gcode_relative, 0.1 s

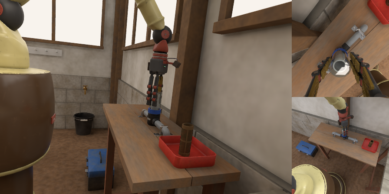R 618 -1 112, 0 0 -100, -65 -76 1, 60. Camera 364 -792 270, 25 95 -17, 97 -24 10

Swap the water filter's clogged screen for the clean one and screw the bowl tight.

G91 G1 X0.0 Y0.0 Z0.0 A0.0 B0.0 C0.0 S33.4
